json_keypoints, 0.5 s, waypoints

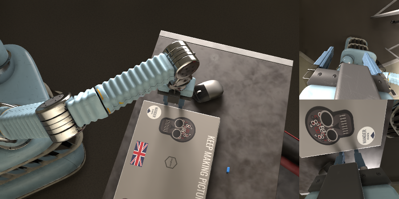R 552 -403 19, -2 0 -100, -77 64 1, 32. L 425 202 214, 0 0 -100, 0 -100 0, 94. Camera 278 -805 959, 20 42 -89, 90 -44 0
{"right": {"points": [554.4, -402.8, 139.0, 572.5, -419.5, 18.6, 532.5, -386.0, 19.3]}, "left": {"points": [424.8, 201.9, 334.0, 424.5, 145.0, 214.0, 424.6, 259.0, 214.1]}}

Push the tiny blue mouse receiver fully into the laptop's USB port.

{"right": {"points": [555.7, -401.6, 154.1, 575.3, -418.7, 34.1, 536.0, -384.6, 34.1]}, "left": {"points": [424.8, 202.2, 333.9, 424.7, 145.2, 213.9, 424.7, 259.2, 213.9]}}
